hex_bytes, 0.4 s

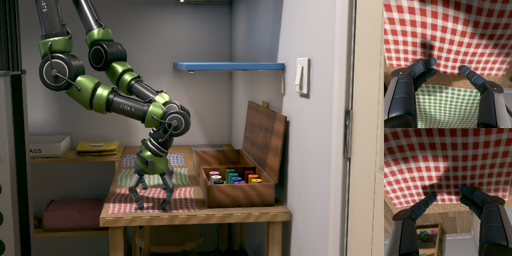R -113 393 1291, 0 100 0, 100 0 6, 45, tips 0 -31 146, 12 30 146, -12 30 147. L -122 393 1501, 0 100 0, -100 0 -6, 44, tips 0 32 146, 12 -30 146, -12 -30 146. Base. Camera 410, 0 14 99, 100 1 0

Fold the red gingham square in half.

8048047FB800800800B8D80083F7FD8007BE8018007B67FC7FF8037FA800800800B768007C37FF80083F7FB80083F7FB800800800
